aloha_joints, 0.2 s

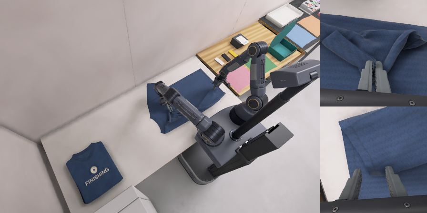R joints -2 42 -15 117 -28 21 17, 393 -246 45, -1 0 -100, -1 100 0, 40. L joints 11 76 6 58 -23 99 12, 431 225 32, -79 0 -61, 0 100 1, 4. Torso joints 573. Base. Camera -42 714 1355, 37 -29 -88, -56 -83 4
[0.187, 1.331, 0.107, 1.018, -0.410, 1.732, 0.208, 0.04, -0.038, 0.739, -0.265, 2.046, -0.493, 0.367, 0.300, 0.36, 0.573, 0.000, 0.000, 0.000]

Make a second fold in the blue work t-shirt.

[0.187, 1.331, 0.107, 1.018, -0.411, 1.732, 0.206, 0.01, -0.034, 0.743, -0.266, 2.047, -0.496, 0.355, 0.299, 0.36, 0.573, 0.000, 0.000, 0.000]
